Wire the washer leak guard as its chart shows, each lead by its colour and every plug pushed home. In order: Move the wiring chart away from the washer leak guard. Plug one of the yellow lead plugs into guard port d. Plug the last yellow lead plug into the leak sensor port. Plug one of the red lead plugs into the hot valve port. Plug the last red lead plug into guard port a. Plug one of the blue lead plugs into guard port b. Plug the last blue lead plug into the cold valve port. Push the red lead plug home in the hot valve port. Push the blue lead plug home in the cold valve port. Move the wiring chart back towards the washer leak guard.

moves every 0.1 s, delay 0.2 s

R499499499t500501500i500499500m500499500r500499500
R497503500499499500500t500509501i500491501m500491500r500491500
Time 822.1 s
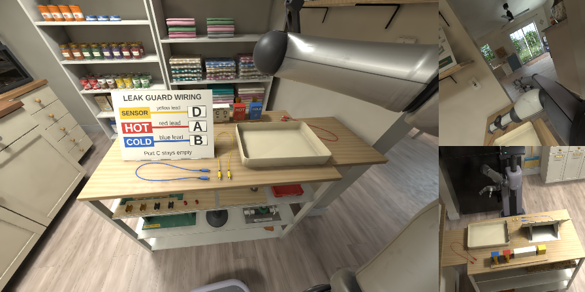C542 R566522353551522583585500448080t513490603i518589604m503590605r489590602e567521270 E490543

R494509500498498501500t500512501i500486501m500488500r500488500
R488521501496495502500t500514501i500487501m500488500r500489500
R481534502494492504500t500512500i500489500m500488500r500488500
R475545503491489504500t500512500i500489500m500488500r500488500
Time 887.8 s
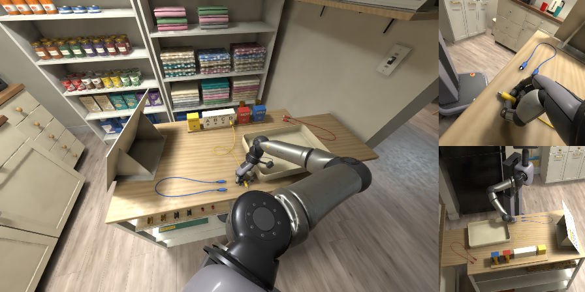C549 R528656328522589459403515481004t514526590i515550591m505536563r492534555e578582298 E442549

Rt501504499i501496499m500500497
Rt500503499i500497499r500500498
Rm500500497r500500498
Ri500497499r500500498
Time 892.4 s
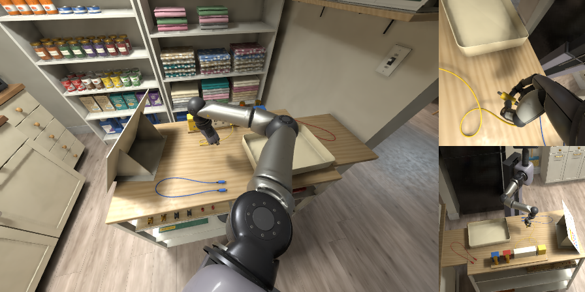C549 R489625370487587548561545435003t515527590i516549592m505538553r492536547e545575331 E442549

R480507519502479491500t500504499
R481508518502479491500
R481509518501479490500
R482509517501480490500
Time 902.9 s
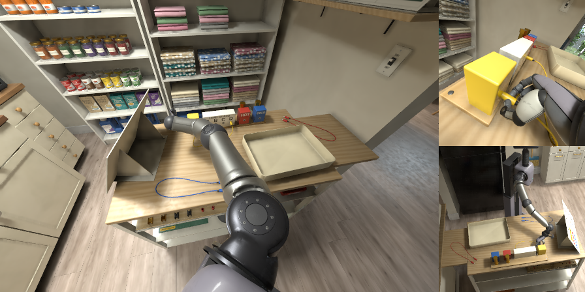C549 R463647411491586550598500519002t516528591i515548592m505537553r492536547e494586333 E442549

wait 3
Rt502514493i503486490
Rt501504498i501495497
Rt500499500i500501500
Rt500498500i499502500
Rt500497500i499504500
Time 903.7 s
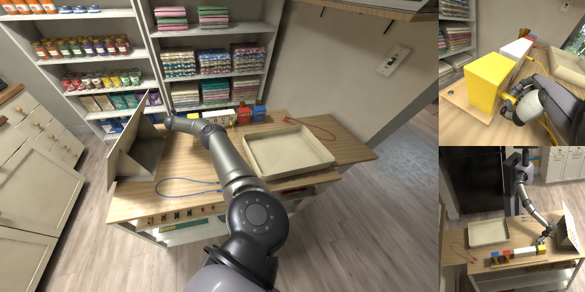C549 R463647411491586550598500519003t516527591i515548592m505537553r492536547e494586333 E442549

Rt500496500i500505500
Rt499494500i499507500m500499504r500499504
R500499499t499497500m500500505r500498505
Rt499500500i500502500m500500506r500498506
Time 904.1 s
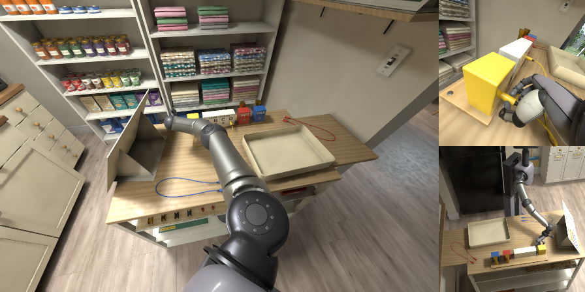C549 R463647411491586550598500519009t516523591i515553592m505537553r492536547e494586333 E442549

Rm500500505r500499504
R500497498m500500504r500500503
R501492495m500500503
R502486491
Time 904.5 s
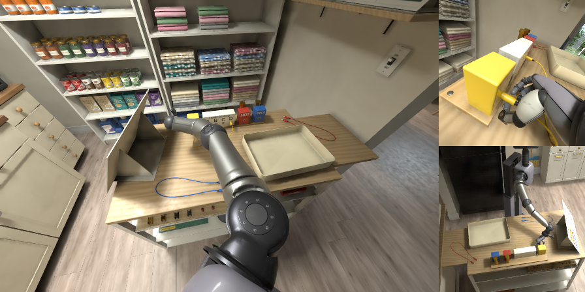C549 R463647411491586550598500519012t515522591i515557592m505537560r492534554e494586333 E442549

R505480488
R508475486501500500500
R513474486502499500500
R517474485502499501500
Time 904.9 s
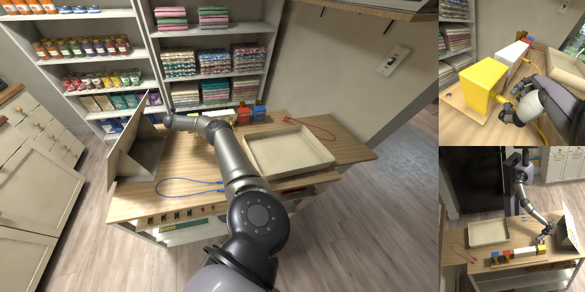C549 R464642408491586550598500519012t515522591i515556592m505537562r492534555e499583335 E442549

R522474485503498501500
R525474485503498501500
R529474486504497501500
R533474486505497501500
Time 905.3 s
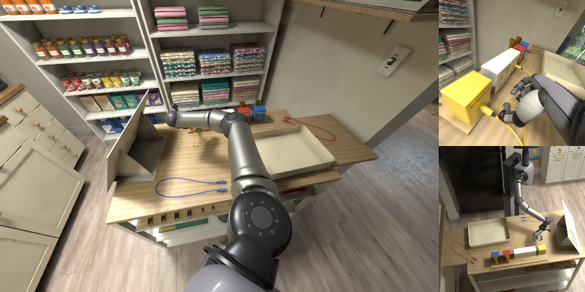C549 R470633403489584553598500521012t515522591i515556592m505537562r492534555e511577337 E442549

R539472486506496501500
R543471487507496501500
R548470489507496502500
R551471491508495502500
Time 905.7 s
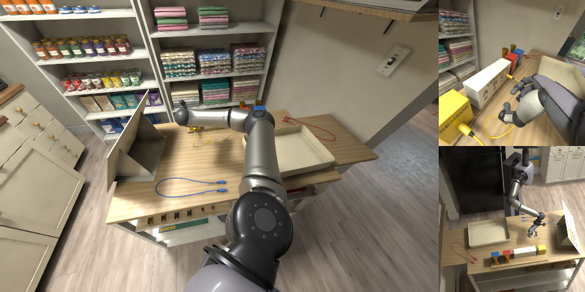C549 R484622398484580558597500526012t515522591i515556592m505537562r492534555e534575335 E442549

R553473494508495502500
R554476497509495502500
R551481499509495503500e548511464
R545487499508495503500
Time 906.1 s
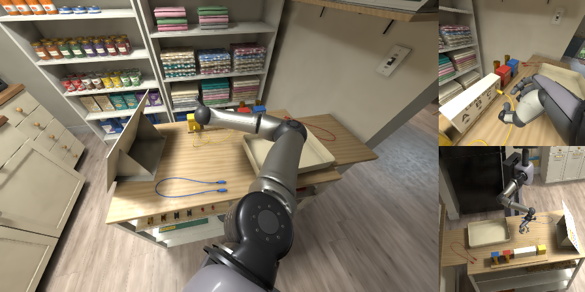C549 R500613396479574564595500531012t515522591i515556592m505537562r492534555e550577328 E442549

R535492498506496502500
R524495498504498501500
R512498498
R504499499
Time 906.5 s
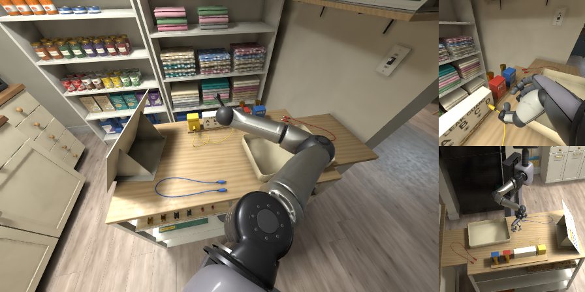C549 R515608396473568568593500536012t515522591i515556592m505537562r492534555e565581316 E442549

hold
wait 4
R498500500
hold
hold
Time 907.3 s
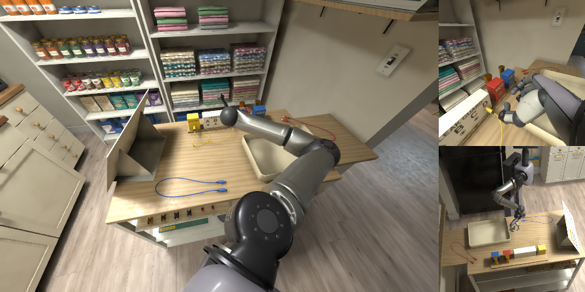C549 R517608396473567569593500536012t515522591i515556592m505537562r492534555e568581313 E442549

hold
B499499501
B495497503
R500499499 B488491508
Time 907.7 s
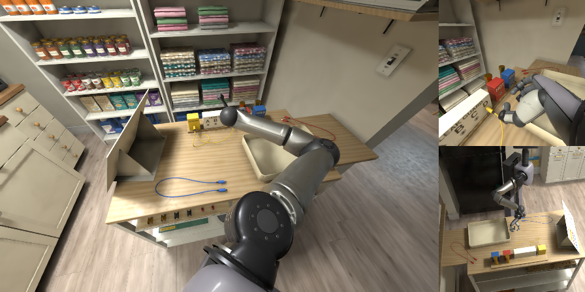C549 R517608396473567569593500536012t515522591i515556592m505537562r492534555e568581313 E442549

B480485513
B471479518
B464474523
B459468527
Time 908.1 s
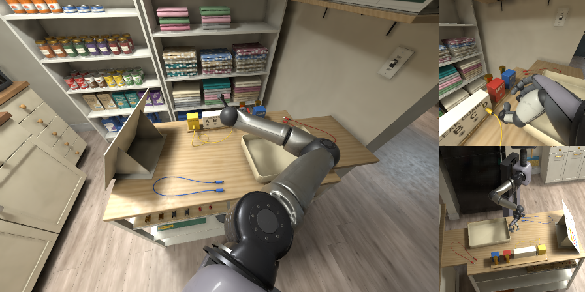C549 R518608396473567569593500536012t515522591i515556592m505537562r492534555e569581313 E442549

B454465530
B450462533
B447460535
B446458536
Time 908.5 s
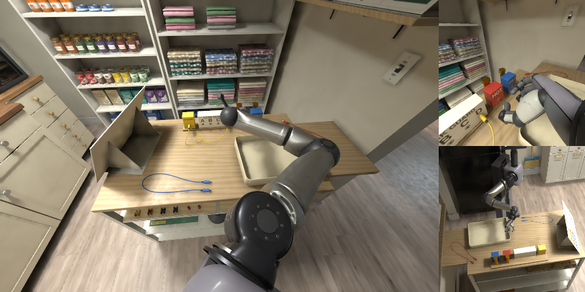C549 R518608396473567569593500536012t515522591i515556592m505537562r492534555e566581312 E442549

B446459536
B448460535
B450462533
B454464530
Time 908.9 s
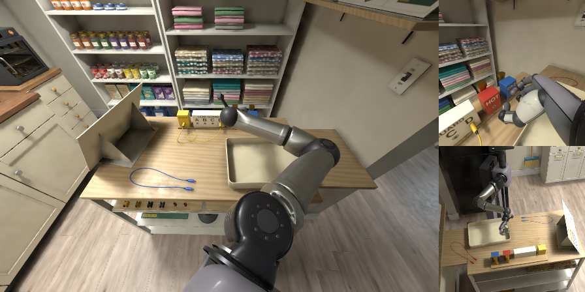C549 R517608396473567569593500536012t515522591i515556592m505537562r492534555e567581313 E442549

B458468527
B464473523
B471479519
B479484514
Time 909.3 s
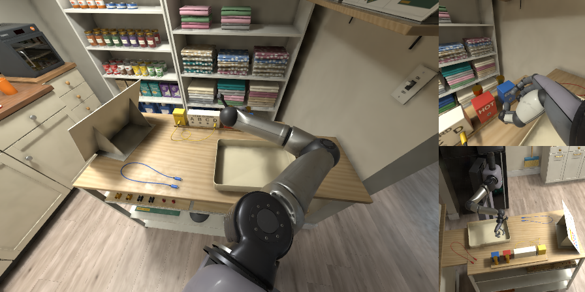C549 R517608396473567569593500536012t515522591i515556592m505537562r492534555e565581312 E442549

B487490509
B494496504
hold
hold
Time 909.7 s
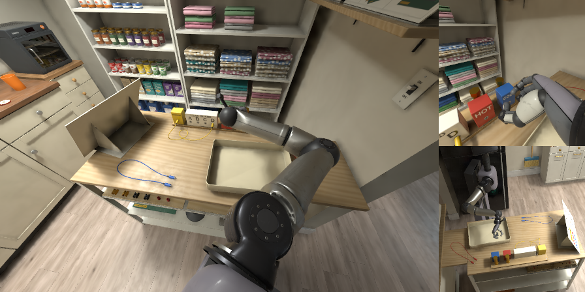C549 R517608396473567569593500536012t515522591i515556592m505537562r492534555e566581313 E442549

hold
hold
hold
hold
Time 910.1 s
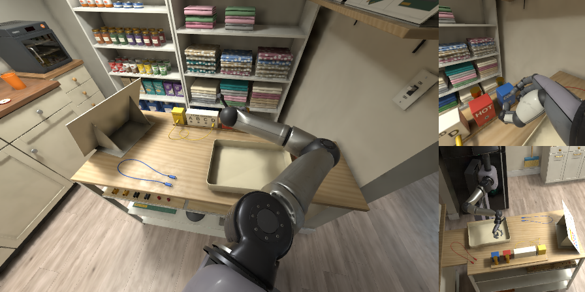C549 R517608396473567569593500536012t515522591i515556592m505537562r492534555e568581313 E442549

hold
R510501506499499499500
R523504513498498499500
R538508520496497498500
R548511523495496498500
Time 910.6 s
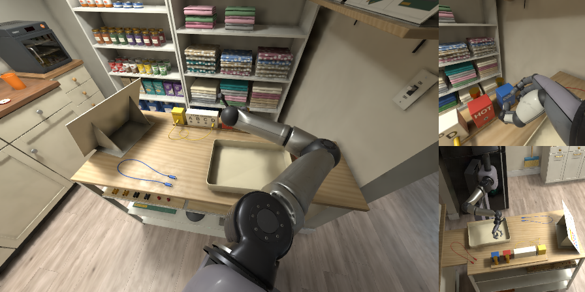C549 R521609398473568568593500537012t515522591i515556592m505537562r492534555e569582312 E442549

R555514522494495497500
R559516520494494497500
R560519516494494497500
R560522513494494497500
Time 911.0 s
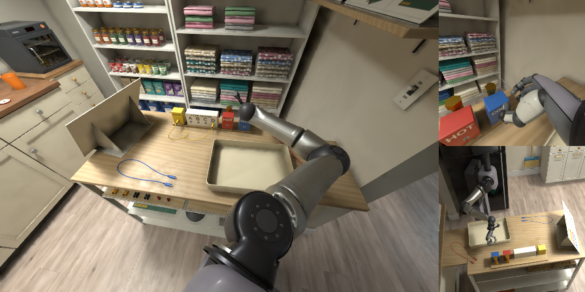C549 R539614406471574561590500543012t515522591i515556592m505537562r492534555e573582306 E442549

R560524509493494496500
R559526505493494495500
R558527501493494495500
R557530496493494495500
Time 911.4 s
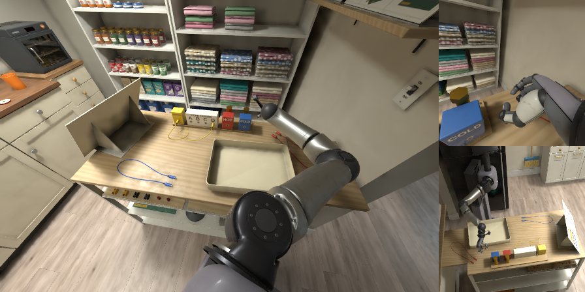C549 R561623410470580552587500550012t515522591i515556592m505537562r492534555e575582303 E442549

R554532491494494496500
R551533487494494496500
R543534484495494496500
R534533484495495496500
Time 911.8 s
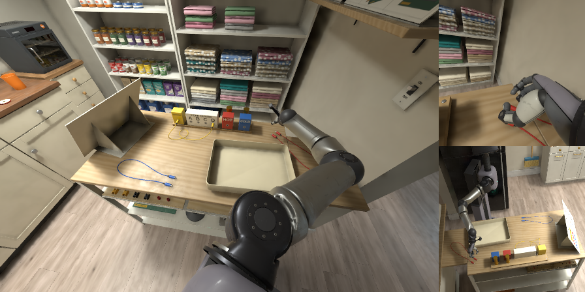C549 R580635408470585543583500556012t515522591i515556592m505537562r492534555e576582301 E442549

R521529489497497497500
R509523495498498498500
R501514499
hold
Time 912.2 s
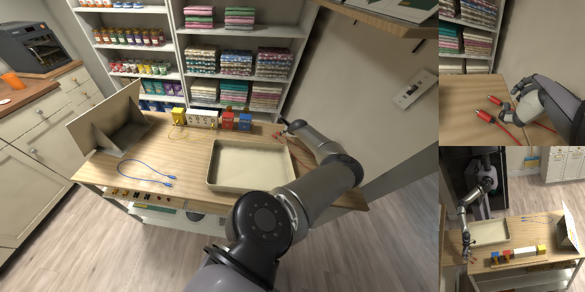C549 R590645404471588538580500560012t515522591i515556592m505537562r492534555e576583301 E442549

hold
hold
R497503504
R495508509
R493512514500499500500
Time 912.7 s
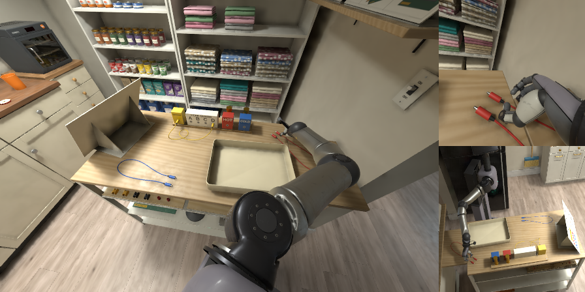C549 R590648404472588538580500560012t515522591i515556592m505537562r492534555e575585302 E442549

R493514516
R494514513
R495513509500499499500
R496511505
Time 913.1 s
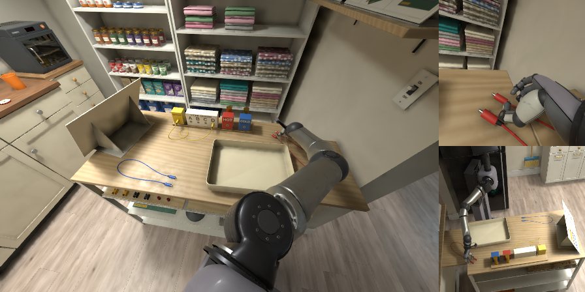C549 R588653408471588537579500561012t515522591i515556592m505537562r492534555e570588308 E442549

R496509502
Rt499499500
R497507501
hold
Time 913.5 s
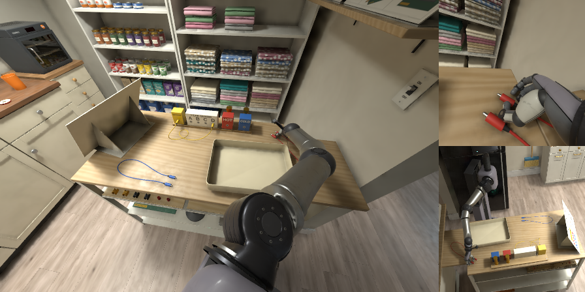C549 R588656411471588537579500562009t516524590i515556592m505537562r492534555e568590312 E442549

Ri499501500
hold
Rt500503500i500496500
Rt500504500
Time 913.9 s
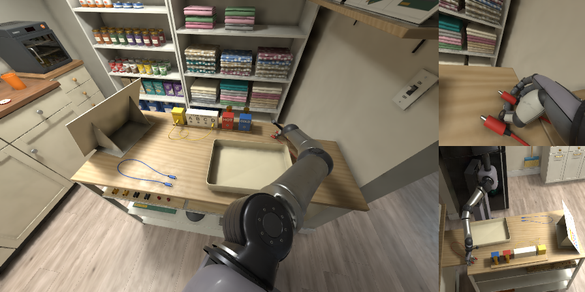C549 R587657411471588537579500562011t515523590i515556591m505537562r492534555e567590312 E442549

Ri501496500
R499500499t500503500i501496500
Rt499498500i500496500
Ri500496500
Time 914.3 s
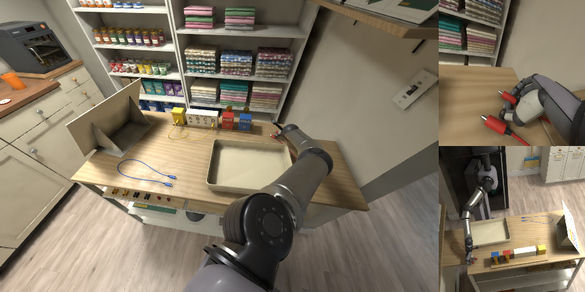C549 R587657411471588537579500562006t515525590i515552591m505537562r492534555e567590312 E442549

hold
Rt500503500i501498499
Rt500507498i501495497m500500497r500500498
Rt501510496i502492495
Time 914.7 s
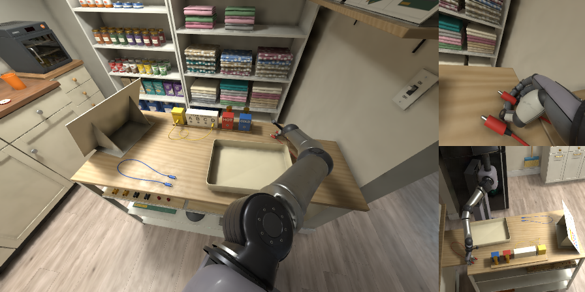C549 R587657411471588537579500562006t515524590i515549591m505537562r492534555e567590312 E442549

Rt500510496r500500497
Rt500506498i500495498m500500497
Rt500503499i499497499r500500498
Rm500500497r500500498
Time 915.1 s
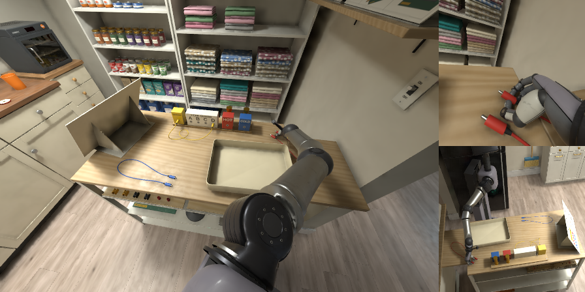C549 R587657411471588537579500562002t515527589i517548590m505537559r492534553e567590311 E442549

Rt500504499i501495498m500500497r500500498
Rt500506499r500500498
Rt500507498i501493497m500500498r500500498
Rm500501498r500501498
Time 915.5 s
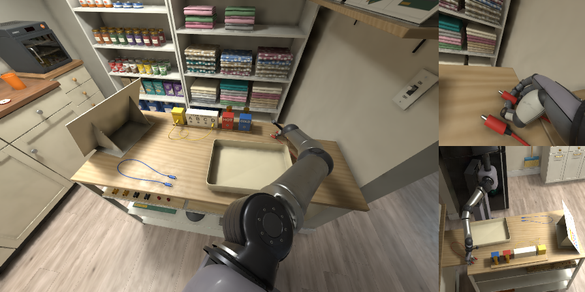C549 R587657411471588537579500562003t515527589i515548591m506537556r492534550e567590311 E442549

Rt501508497i502492496
Rt501509496i502491495r500501499
hold
Rt501510496r500501499
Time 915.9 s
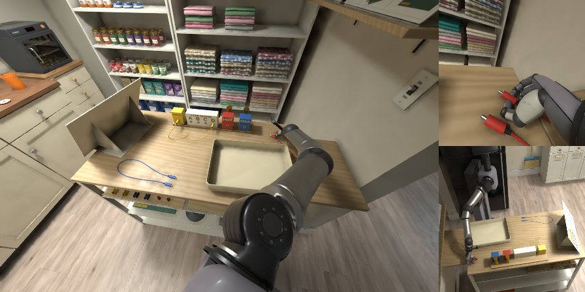C549 R588657411471588537579500562003t515527590i516548591m506538553r492535548e567590311 E442549

R498498499
R498491499
R497483498t500508497i500492496
R495473496500501500500t501505498i500495498
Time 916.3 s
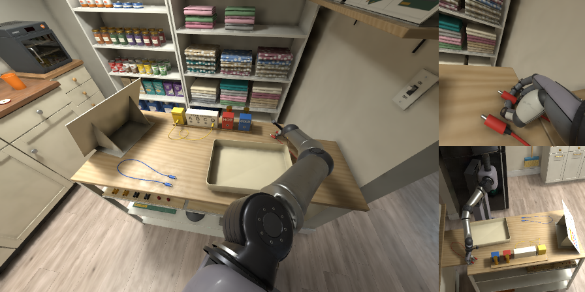C549 R587656410471588537579500562003t515527590i517548591m505538553r492536547e568589311 E442549

R492467494500502500500t501504499
R487465490500503500500
R482466487500504500500i501495498
R476469484501505500500t501506497i501495497e514491479
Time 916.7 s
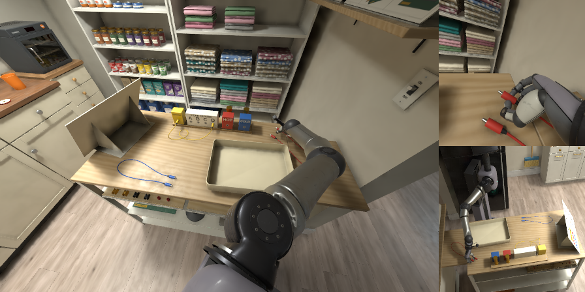C549 R585646409472589537580500560004t515527590i516548592m506538553r492536547e572584307 E442549

R472473482501507501500t501507497i501494497
R467478482501508501500t501508496i501493496
R463481482501510501500t501509497i501492496
R458484484502511501500t501510496i501491495
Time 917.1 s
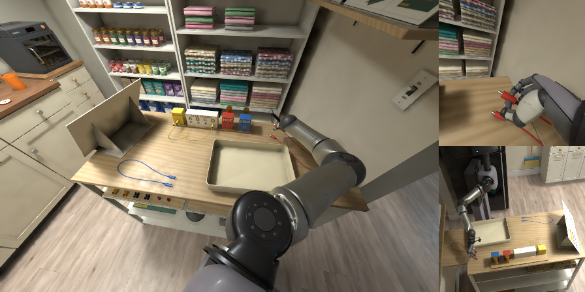C549 R576637403474588540585500553003t515527590i516548592m506538553r492536547e577581299 E442549

R455485486502512501500
R452488489502514501500
R449491491502515501500
R446493494501516500500
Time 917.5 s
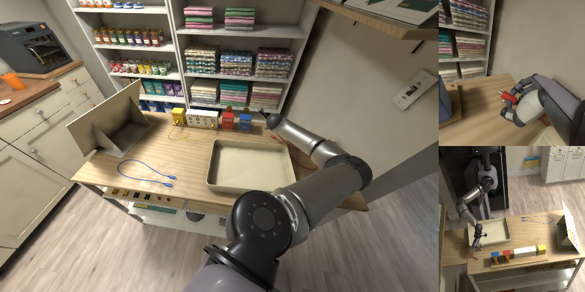C549 R562632398480587546592500540003t514527590i516548591m505538553r492536547e577581299 E442549

R445495497500516500500
R442497500499517500500
R441500502498518499500t502508497i501492496
R441502504496518499500t502507497i501493496
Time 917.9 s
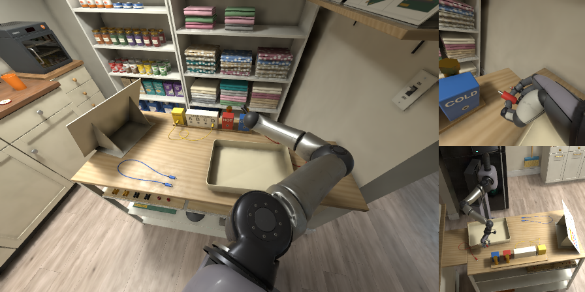C549 R545630397488586549597500524003t514527590i516548591m506538553r492536547e572581307 E442549

R443505505495517499500t501504498i500496498
R446510505493516500500
R450515505492515500500
R456521506492513500500t501506498i501494497
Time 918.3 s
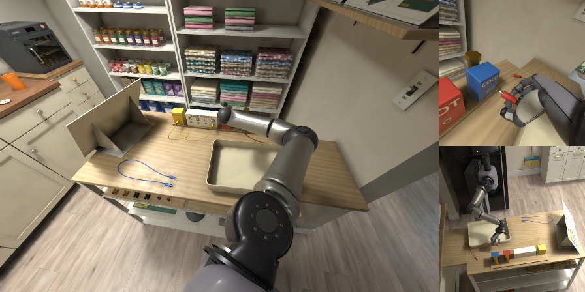C549 R523632398500589546600500500003t515527590i515548592m506538553r492536547e552578327 E442549

R464525507492510501500t501507498e444500520
R476527509494507501500t501508497i501493496
R486526510495504501500i502492496
R494521509t501509496i502491495
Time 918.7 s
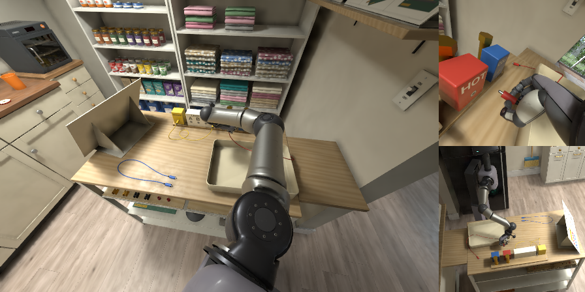C549 R511640400505593537599500487003t515527590i515548592m506538553r492536547e536576334 E442549

R498515508t501510496
R500508504t501508497
Rt501505498i500494498
Ri500495498
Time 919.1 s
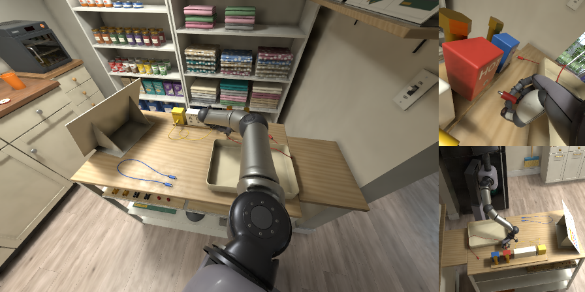C549 R509647404506594534599500484003t514527590i516548592m506538553r492536547e524579337 E442549

hold
hold
hold
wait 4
R501499502501502500500
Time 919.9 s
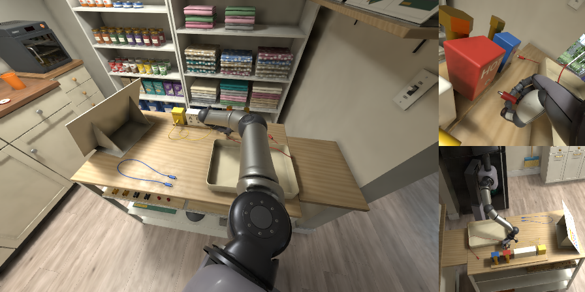C549 R509647404506594534599500485003t514527590i516548592m506538553r492536547e524579337 E442549

R501499505502504500500
R502499508503506500500
R501499509503506500500
R501500508503506499500
R501500507502505499500
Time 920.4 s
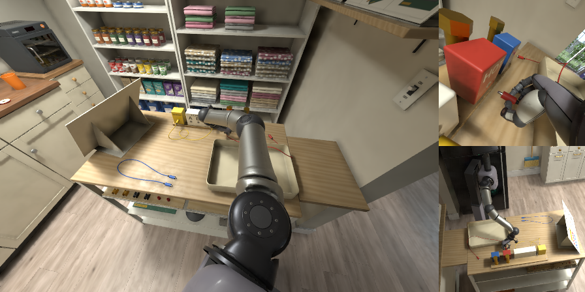C549 R509647406507593536598500480003t514527590i516548592m506538553r492536547e521580337 E442549

R501499506
R501499506
R501499505
R501499504501500500500
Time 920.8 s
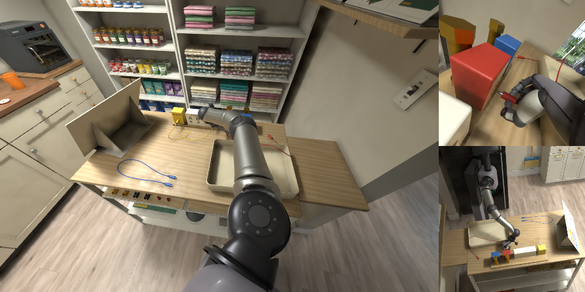C549 R510648409510592537597500474003t514527590i516548592m506538553r492536547e516581337 E442549

R500499504
R500499503
R500499502
Rt501506498i501493497
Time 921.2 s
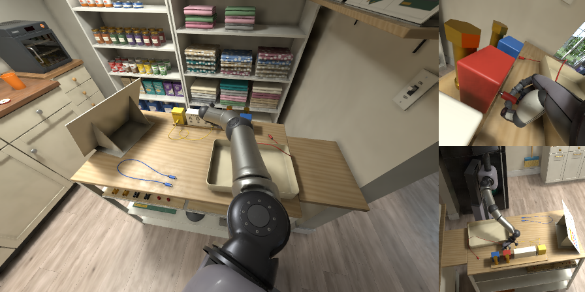C549 R510648411510592538597500474003t514527590i516548592m506538553r492536547e514582337 E442549

Rt501507497i501492496
Rt502508497
Rt502509496i502491495
Rt503512495i503488493
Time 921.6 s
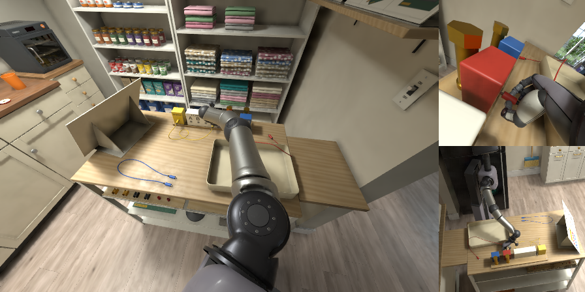C549 R510648412510592538597500474003t514527590i515548592m506538553r492536547e513583337 E442549

R500499501t503518490i504483488
R500499503t504520489i505481486
R500498504
R500497504
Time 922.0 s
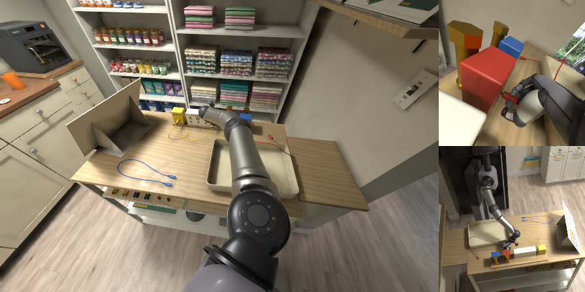C549 R510648412510592538597500474001t513529590i515548592m506538553r492536547e513583337 E442549

R500498505t504519489
R501500505
R500502505
R499502506
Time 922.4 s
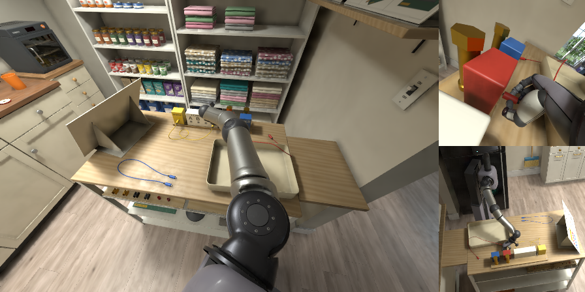C549 R510647413510592538597500474001t513529589i515548592m506538553r492536547e511583338 E442549

R498500506
R498498506
R499497505
R500497504t506517491i505479485
